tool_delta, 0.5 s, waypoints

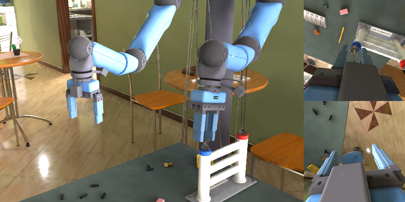R -221 396 1045, 0 100 0, -88 0 48, 94. L 135 384 852, -11 96 -24, 74 24 63, 38. Camera 580, 0 31 95, 100 2 0

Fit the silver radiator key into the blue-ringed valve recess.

R500500500 L493499500499531409500
